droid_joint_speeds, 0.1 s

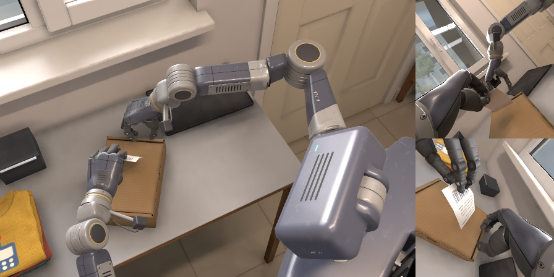R joints 40 94 -90 83 85 -54 14, 593 -128 122, 0 0 -100, 85 53 0, 30, tips 15 24 124, 23 69 126, 6 69 125, -10 40 66, -22 39 60. L joints 38 49 -61 94 89 -39 -41, 559 -14 181, 38 -62 -68, -31 61 -73, 0, tips 15 -42 123, 21 -53 125, 5 -54 125, -12 -50 121, -28 -51 109. Torso joints 469. Base. Camera 42 340 1142, 33 -46 -83, -81 -58 0

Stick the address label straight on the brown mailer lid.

[0.00, 0.00, 0.00, 0.00, 0.00, 0.00, 0.00, 0.69, 0.000, 0.000, 0.000, 0.000, 0.000, 0.000, 0.000, 0.000, 0.000, 0.000, 0.000, 0.000, 0.000, 0.000, 0.000, -0.09, -0.14, -0.05, -0.10, -0.17, 0.18, 0.04, 1.00, 0.000, 0.000, 0.000, 0.000, 0.000, 0.000, 0.000, 0.000, 0.000, 0.000, 0.000, 0.000, 0.000, 0.000, 0.000, 0.000, 0.000, 0.000, 0.00]
